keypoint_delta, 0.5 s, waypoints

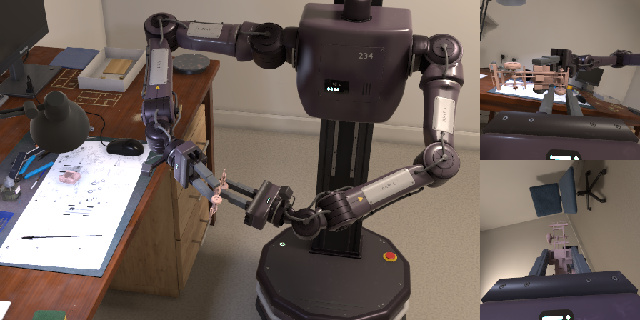R -66 913 1291, 65 28 -71, -11 95 28, 44. L -36 936 1328, -90 -22 38, 43 -20 88, 23. Camera 1064, 0 54 84, 100 0 0

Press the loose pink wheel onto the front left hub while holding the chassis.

R500502501499510503500492497 L500501500496500493503496508
